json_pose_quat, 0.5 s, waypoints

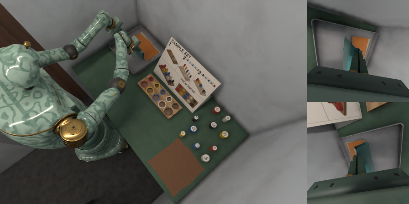R 656 28 160, 48 -8 -87, -86 12 -49, 2. L 677 224 160, 49 -6 -87, 86 -12 49, 2. Base. Camera 212 -571 1164, 23 25 -94, 71 -71 -1
{"right": {"position": [0.656, 0.028, 0.160], "rotation": [0.162, -0.634, 0.732, -0.192], "gripper": 0.002}, "left": {"position": [0.677, 0.224, 0.160], "rotation": [0.188, 0.729, 0.635, 0.171], "gripper": 0.002}, "base": [0.000, 0.000, 0.000]}

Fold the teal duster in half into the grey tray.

{"right": {"position": [0.683, 0.024, 0.163], "rotation": [0.201, -0.620, 0.720, -0.240], "gripper": 0.005}, "left": {"position": [0.705, 0.221, 0.164], "rotation": [0.232, 0.716, 0.624, 0.210], "gripper": 0.000}, "base": [0.000, 0.001, 0.000]}
